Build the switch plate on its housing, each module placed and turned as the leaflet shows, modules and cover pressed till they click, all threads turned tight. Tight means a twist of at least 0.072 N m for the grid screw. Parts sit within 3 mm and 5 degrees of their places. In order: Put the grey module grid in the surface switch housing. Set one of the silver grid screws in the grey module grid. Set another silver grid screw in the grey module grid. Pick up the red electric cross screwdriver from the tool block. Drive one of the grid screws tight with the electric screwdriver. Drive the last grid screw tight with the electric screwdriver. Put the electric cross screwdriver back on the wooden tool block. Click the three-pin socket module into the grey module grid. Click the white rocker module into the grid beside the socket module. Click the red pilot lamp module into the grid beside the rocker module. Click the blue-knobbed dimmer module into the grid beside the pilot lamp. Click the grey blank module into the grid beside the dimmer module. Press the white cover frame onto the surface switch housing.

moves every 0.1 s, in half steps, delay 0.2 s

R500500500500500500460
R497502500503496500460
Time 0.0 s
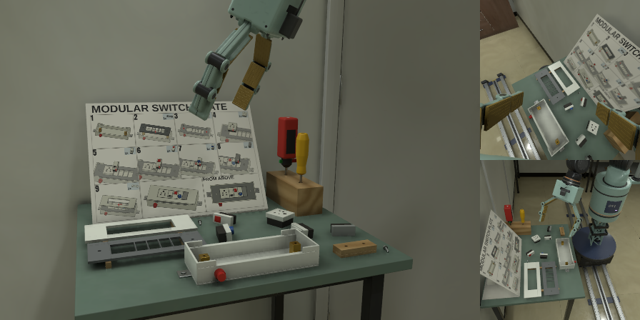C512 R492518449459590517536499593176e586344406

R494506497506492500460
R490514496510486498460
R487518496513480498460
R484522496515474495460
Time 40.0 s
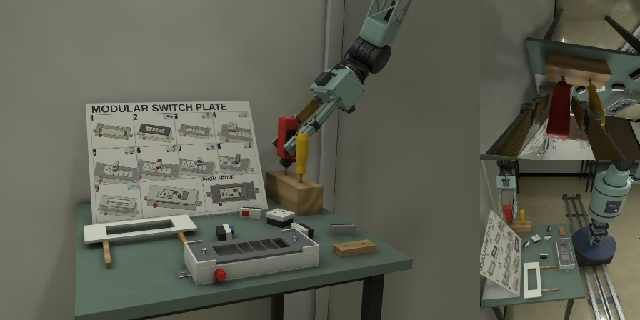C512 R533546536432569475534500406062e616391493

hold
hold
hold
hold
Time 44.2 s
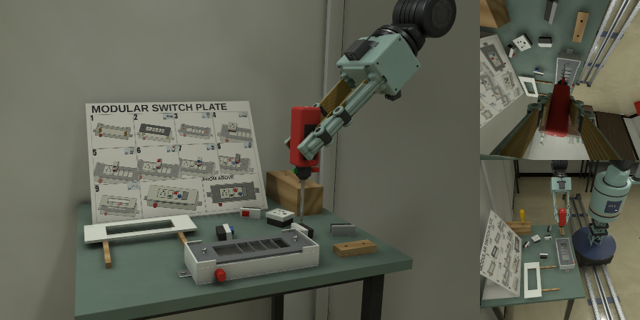C512 R531531447432569476533500406041e601356450

R489514479503500500500
R495512490
R498514496
R500512500
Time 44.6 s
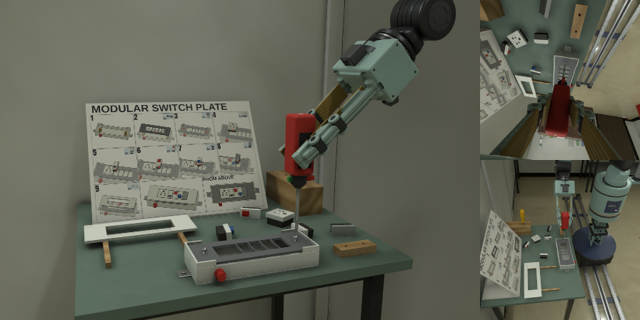C512 R528534441432570478533503406041e596358448

R501510501
R501506501
hold
hold
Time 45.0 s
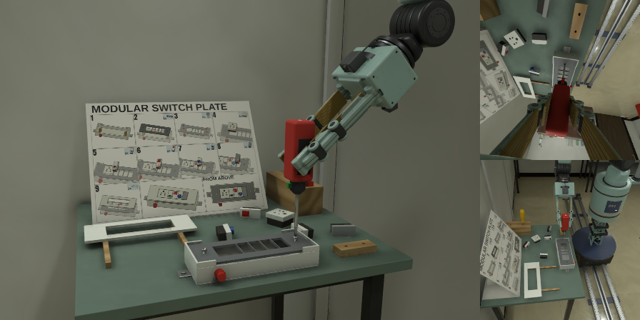C512 R527537441432570477534502406041e594360450

R500504500
hold
hold
hold
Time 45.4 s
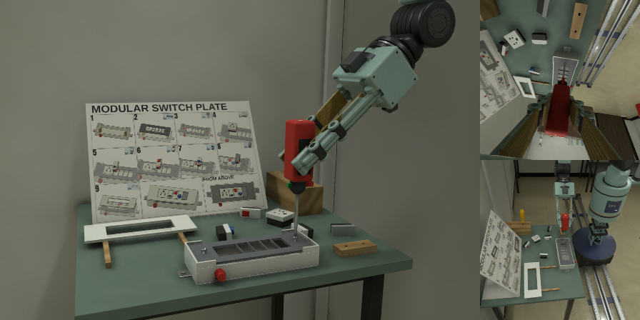C512 R528537441432570477534502406041e594361450

hold
R500506500
hold
hold
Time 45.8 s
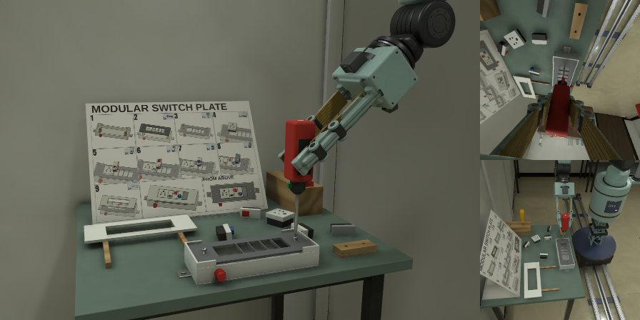C512 R528537441432570477534502406041e594361450

hold
hold
R500506500
R500508500
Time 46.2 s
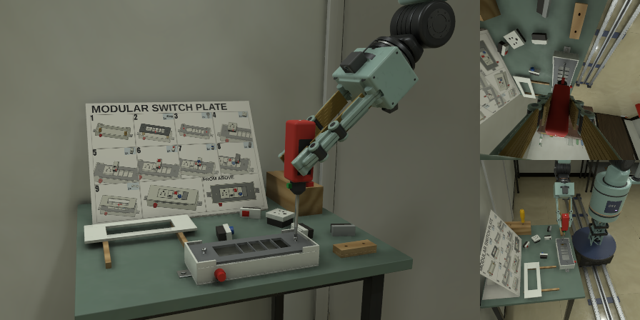C512 R528537441432570477534502406041e594361451

hold
hold
hold
R500508500
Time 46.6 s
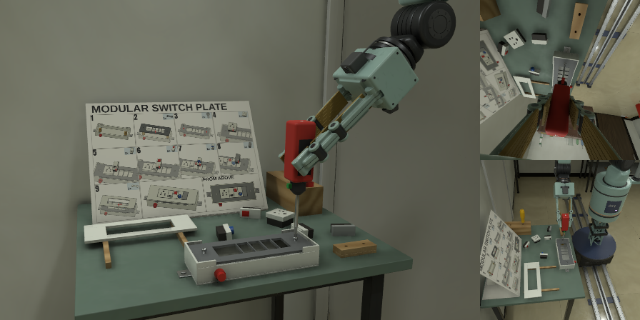C512 R528537441432569477534502406041e594361451

R499510501
hold
hold
R499510499501500499500
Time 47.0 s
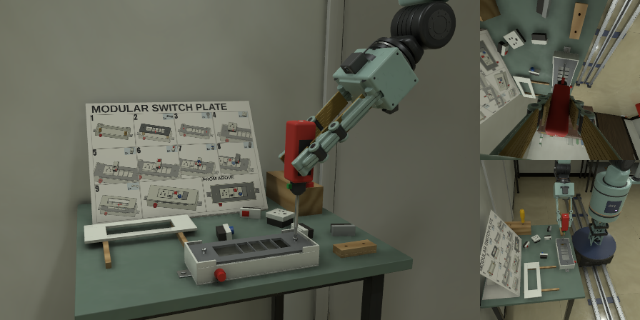C512 R528537441432569477534502406041e594361451

hold
hold
hold
hold
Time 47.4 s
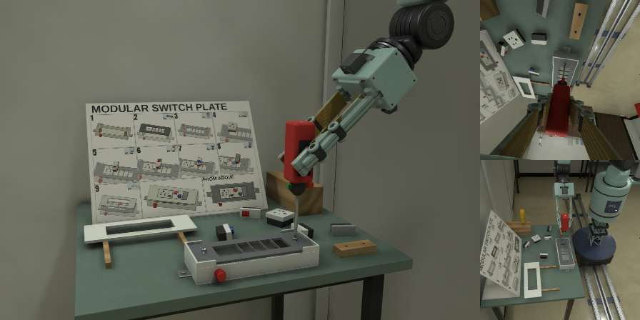C512 R527537442432569476534501406041e594361451

R499510499
hold
R500510500
hold
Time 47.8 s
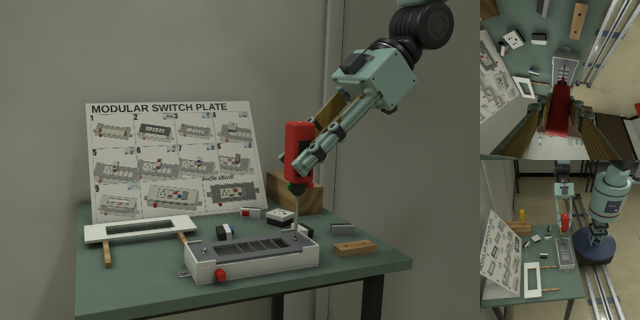C512 R528538441432569477534502406041e594361451

hold
hold
hold
hold
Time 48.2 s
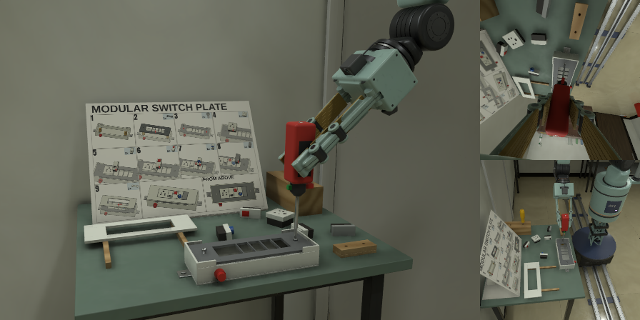C512 R528538441432569476534501406041e594362452

hold
hold
hold
hold
R497502500501502499500
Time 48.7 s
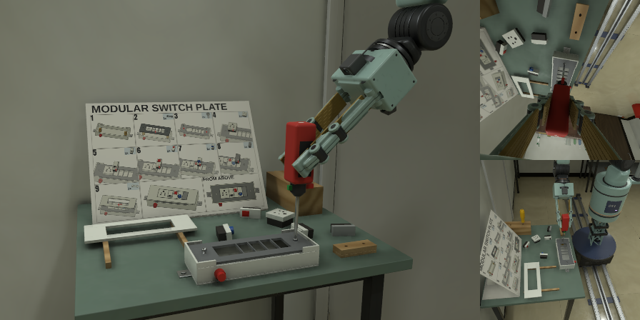C512 R528538441433569475536501407041e594362452

R497496500500498497500
R499488501
R501480499501500501500
R501472499
R496474499501500501500
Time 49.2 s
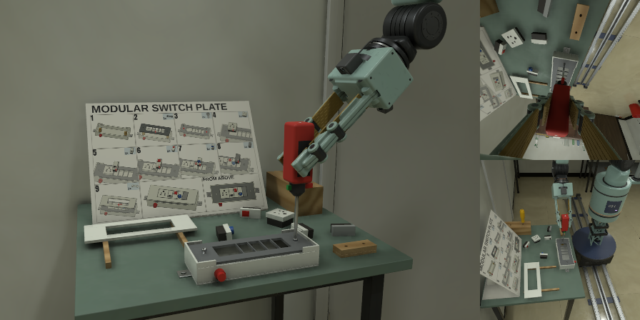C512 R527537442434570473538500407041e594361451

R476468494501500501500
R451462488501502501500
R427468482
R411474478501504501500
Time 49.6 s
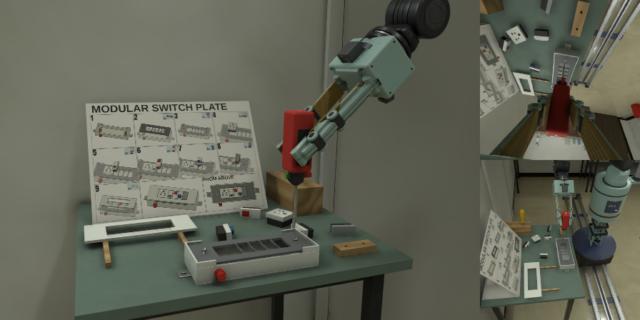C512 R526532441433570475537502407041e596356446

R406484476
R406490476500504503500
R408500479
R416510480
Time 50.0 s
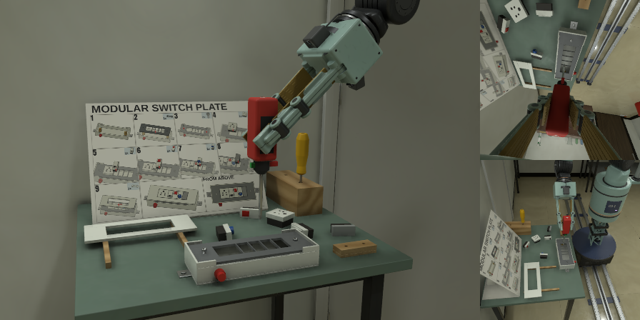C512 R508526437433571476535502406041e590353434

R438516484499502504500
R464520492
R487516499
R497510500499502501500
